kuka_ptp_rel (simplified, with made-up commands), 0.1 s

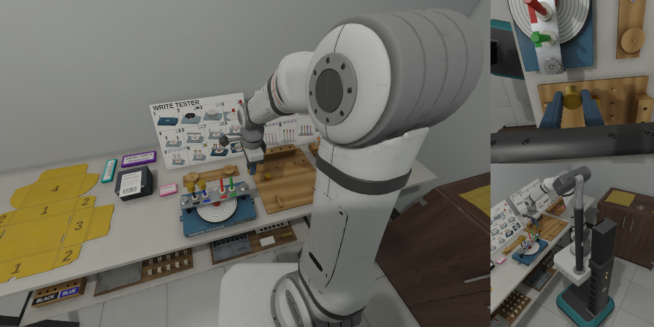R joints -18 11 121 -1 48 93, 454 126 1028, 0 -1 -100, 96 26 0, 25. Torso joints 514. Base. Camera 3 150 1544, 68 0 -74, 0 -100 0

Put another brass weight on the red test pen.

PTP_REL {A1 -3.07, A2 -1.47, A3 -0.40, A4 0.01, A5 1.87, A6 3.07}
GRIP(17.6)
